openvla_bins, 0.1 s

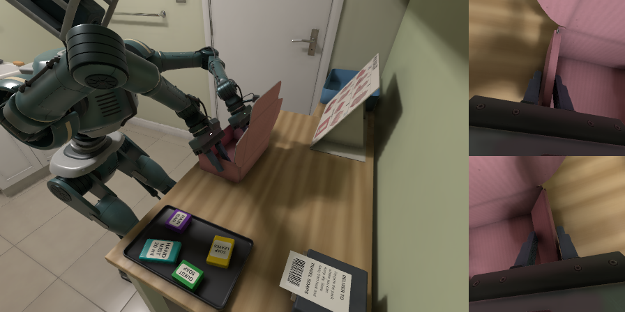R -35 27 730, 50 82 26, -52 53 -67, 34. L 78 -68 884, 51 82 25, -52 53 -67, 21. Base. Camera 509, -2 -79 -61

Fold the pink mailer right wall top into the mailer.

128 132 130 128 128 128 49 128 128 128 128 128 128 48 128 128 128
